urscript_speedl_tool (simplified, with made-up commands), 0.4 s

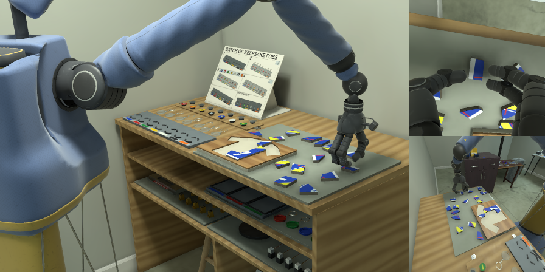R 431 683 1584, -4 100 -2, -76 -5 -65, 37, tips 0 -31 159, 15 29 160, -15 29 161. Base. Camera 1579, -2 33 94, 100 7 0

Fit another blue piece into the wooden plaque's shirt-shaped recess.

speedl(in_tool([0.005, 0.000, 0.021, 0.00, 0.00, -0.01]), a=5)
rq_move(192)
set_thumb([0.000, 0.000, 0.000])
set_index([0.000, 0.000, 0.000])
set_middle([0.000, 0.000, 0.000])
set_base([0.000, 0.000, 0.000])
